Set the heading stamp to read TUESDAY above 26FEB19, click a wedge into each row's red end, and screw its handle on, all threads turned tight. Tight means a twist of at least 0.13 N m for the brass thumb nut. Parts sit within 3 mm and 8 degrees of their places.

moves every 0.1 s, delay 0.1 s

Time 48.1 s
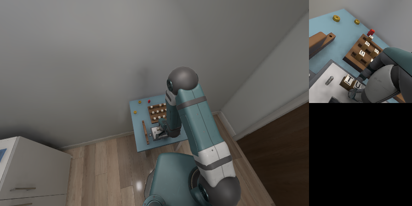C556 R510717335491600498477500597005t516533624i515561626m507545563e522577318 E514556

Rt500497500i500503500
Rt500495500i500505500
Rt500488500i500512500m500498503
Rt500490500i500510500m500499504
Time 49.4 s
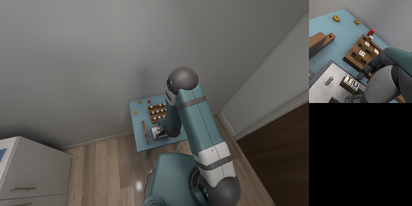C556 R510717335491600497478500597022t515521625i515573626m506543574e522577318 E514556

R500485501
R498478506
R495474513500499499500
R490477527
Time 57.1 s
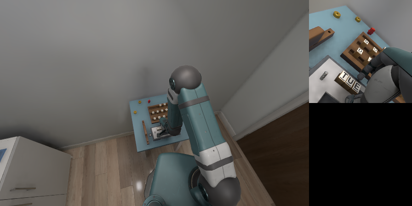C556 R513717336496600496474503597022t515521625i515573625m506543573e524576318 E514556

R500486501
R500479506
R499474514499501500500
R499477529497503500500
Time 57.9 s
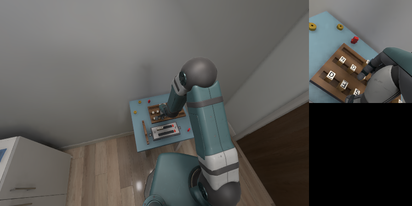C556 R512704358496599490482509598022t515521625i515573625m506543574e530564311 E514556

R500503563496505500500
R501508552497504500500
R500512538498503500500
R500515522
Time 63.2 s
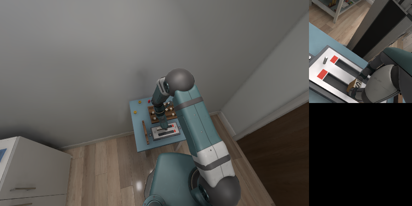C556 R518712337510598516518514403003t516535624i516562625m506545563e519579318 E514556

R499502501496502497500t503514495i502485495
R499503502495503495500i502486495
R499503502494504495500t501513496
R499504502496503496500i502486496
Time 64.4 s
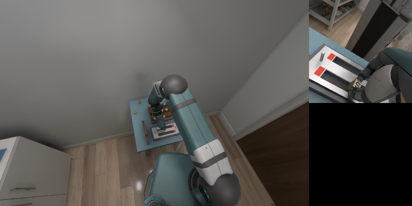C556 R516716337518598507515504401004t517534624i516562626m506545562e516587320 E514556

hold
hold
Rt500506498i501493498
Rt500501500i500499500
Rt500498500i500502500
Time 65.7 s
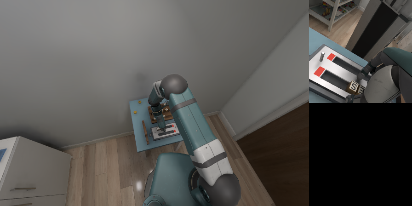C556 R516716337518598507515504401022t516521625i516573626m506543572e516587320 E514556

hold
R500499500
R500498500
R500494500
R500489500
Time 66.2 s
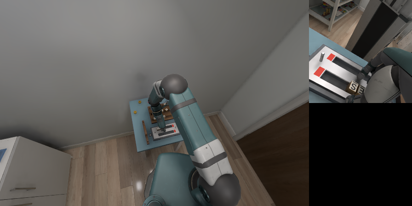C556 R516716337518598507515504401023t515521625i516573626m506544574e516587320 E514556

R498483503
R494477507500499500500
R486477515500498500500
R476483525500497500500
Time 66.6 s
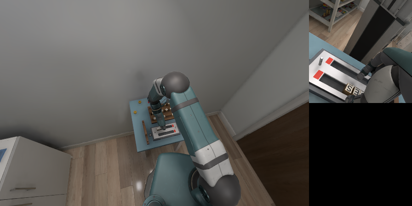C556 R515709338518598507516505401023t515521625i516573626m506544574e517582318 E514556

R471494531501497500500
R470506531501497500500
R476514525
R485517515500499500500
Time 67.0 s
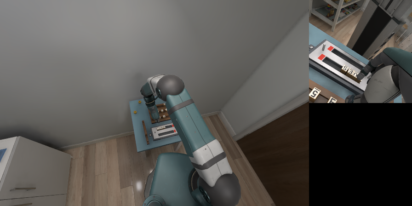C556 R504705350518598509520505402023t515521625i516573626m506544574e512589319 E514556

R494515507
R499511503
R500506501
hold
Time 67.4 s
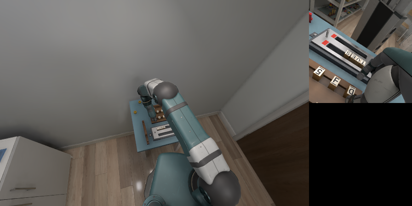C556 R499712355518598509521505402023t515521625i516573626m506544574e510598321 E514556

hold
hold
R501504500t500506500i499494500
R500508500
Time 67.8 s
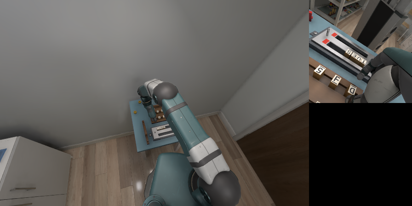C556 R499712355518598509521505402022t515521625i516573626m506544574e510598321 E514556

R500511500i500494500
R500511499t500505500i500493500
R501508499t500505500i500493500
R500504500t500505500i500493500
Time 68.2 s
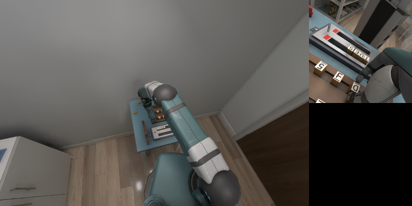C556 R500717354518598509521505402012t515528625i515565626m506544574e510602321 E514556

Rt500505500i501493500
R500499500t500505500
R500496500t500506498i501492497
R500492500t501512496i502487495m500500497
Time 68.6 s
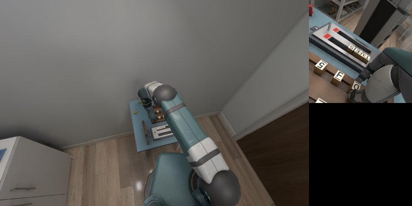C556 R499717355518598509521505402006t515531625i516560627m506544574e510602321 E514556

R500484500t502517493i503482492
R502476499t502518494m500500497
R508474494t502518494i503483494m500500497
R516476489499500501500m500500497
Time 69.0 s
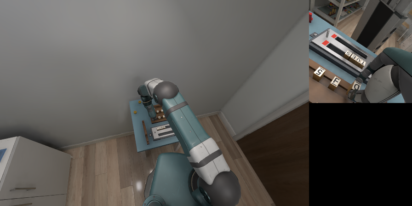C556 R500709354518598509521506402005t515531624i516559625m506544571e510597320 E514556

R527484481499501502500m500500497
R536492474499501503500
R539499471498502503500m500500497
R536503473498502503500
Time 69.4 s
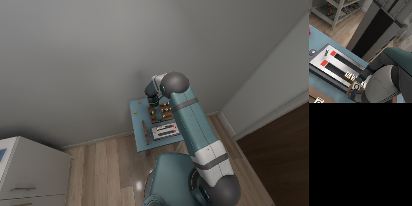C556 R512704345514599508519505402005t515532624i516559626m506544568e516583318 E514556

R526510481
R514514489499501501500m500500497
R505516495
R501514499
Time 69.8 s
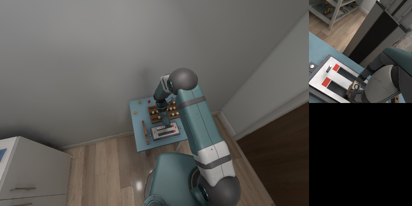C556 R522708338511599506517504402005t515532624i516559626m506544565e523579319 E514556

R500510500m500501498
R500504500
hold
hold
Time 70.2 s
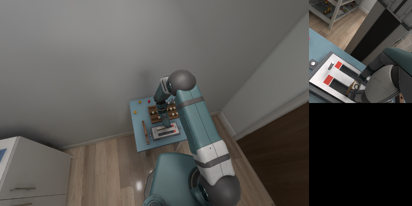C556 R522712338511599506517504402005t515532624i516559626m507545563e522583321 E514556

R500501500499500500500t502516495i503484494
R500502500
R500503500498500499500t502515496i502485495
R499503500497500499500
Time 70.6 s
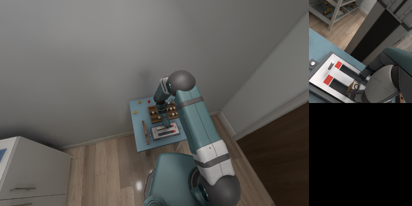C556 R522712338512599505517503402006t515532624i517559626m507545562e522583321 E514556

R499506500i501486495
R500510499
R499510499t501514496
R497508499500499500500
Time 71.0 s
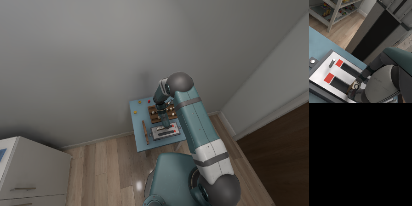C556 R522716338513599502517500401006t516532624i516559626m507545562e522587322 E514556

R496505499500498500500
R496502499
R497500499
hold
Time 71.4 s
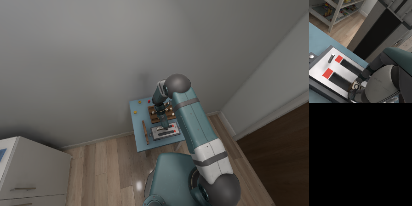C556 R520717337513599503519500402006t516532624i516559626m507545562e520589322 E514556

hold
hold
Rt501507498i501493498
Rt501500500i500499500
Rt500498500i500502500
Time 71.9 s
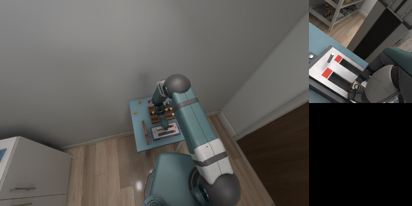C556 R520717337513599503519500402006t516531624i516559626m507545562e520589322 E514556

Rt500496500i500504500
Rt499490500i499512499m500500502
Rt499490500i499512499m500497504
Rt500495500i500508500m500499505
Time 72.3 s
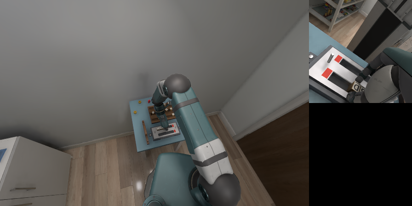C556 R520717337513599503519500402016t515525625i515566626m507545563e520589322 E514556

Ri500502500m500498508
Rm500500506
Rt500501500m500500506
Rm500500502
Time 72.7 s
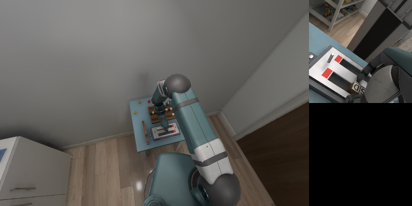C556 R520717337513599503519500402020t515522625i515571626m507543571e520589322 E514556

Rm500500502
R500499500
R500498500m500501501
R501494500
R501489500
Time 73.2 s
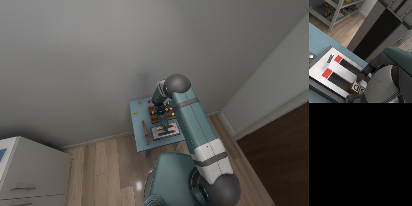C556 R520717337513599503519500402020t515522625i515571626m507543574e520589322 E514556

R500482500501501499500
R500476502501504497500
R500475504503511492500
R500480508506519487500
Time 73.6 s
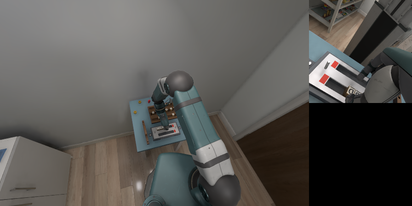C556 R520710338515599503517501401020t515522625i515571626m507544574e521583320 E514556

R500488511508527481500
R501496514510534477500
R502501517511539474500
R502503519511542473500
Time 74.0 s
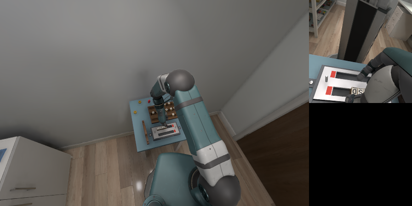C556 R521704342541591504481513403020t515522625i515571626m507544574e521582320 E514556

R503504520511543473500
R504503520511543473500
R505503520511544473500
R506503520510545473500
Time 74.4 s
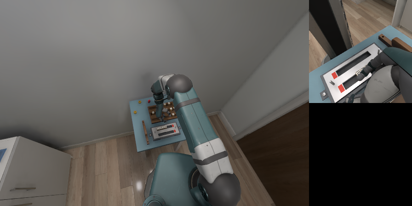C556 R523704350570569480439543434020t515522625i515571626m507544574e523592324 E514556

R506503521509546473500
R508503521509546473500
R509502520509546474500
R510502520508546474500
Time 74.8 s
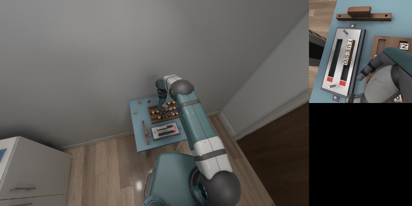C556 R526704357566546440436575487020t515522625i515571626m507544574e528603329 E514556

R510501519507547473500
R511501518506548473500
R512500517506547473500
R512500516505547474500
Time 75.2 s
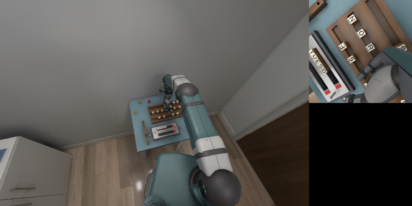C556 R529705364528534410477593529020t515522625i515571626m507544574e536610331 E514556

R511500515504546474500
R511499514504546474500
R510498514503546474500
R510497513503545474500
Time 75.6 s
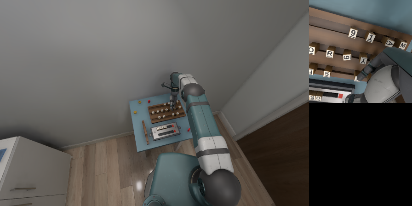C556 R533705371478539411535589530020t515522625i515571626m507544574e543611332 E514556

R508497512503545474500
R507497511502544474500
R506497511502543475500
R505497511502543475500
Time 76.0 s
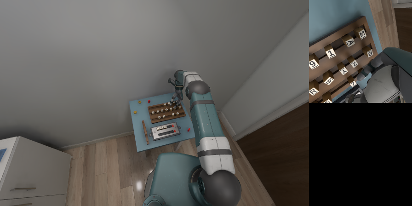C556 R536704377445558439575566495020t515522625i515571626m507544574e546607332 E514556

R504497511502542475500
R503497511502542475500
R502498511502542475500
R502498511502541476500
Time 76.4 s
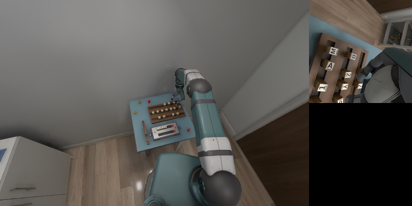C556 R538704384445580478576538447020t515522625i515571626m507544574e546603331 E514556

R501499511502539477500
R501501512502537478500
R501506510502532482500
R501512507502524487500
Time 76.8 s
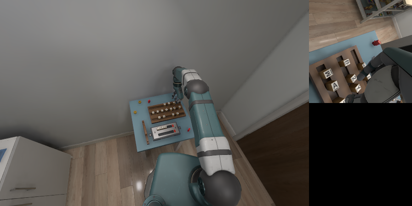C556 R540704390471595506543519412020t515522625i515571626m507544574e544606332 E514556

R500515505501515492500
R500515503
R500512501500502499500
R501507500
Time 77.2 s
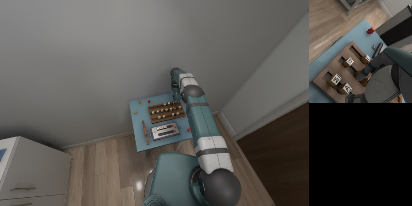C556 R540710392487598513523515404020t515522625i515571626m507544574e543615332 E514556

hold
hold
R500500500
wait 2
R500504500t500506500i500494500
